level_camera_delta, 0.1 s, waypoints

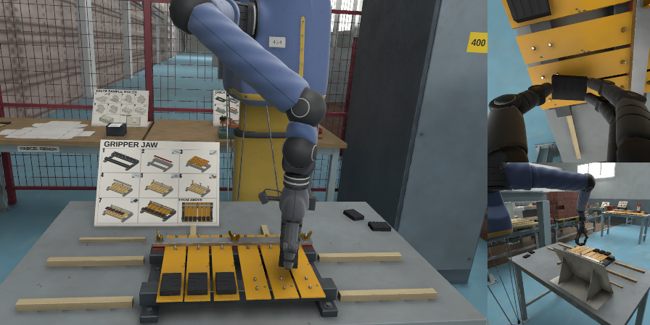R 136 485 826, 0 100 0, 15 0 99, 59, tips 0 -40 176, 15 41 178, -15 41 178. Base. Camera 607, 1 30 95, 100 -5 0

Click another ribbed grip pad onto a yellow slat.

R439506459500480500486t500531490i500474493m500474493 B500500500
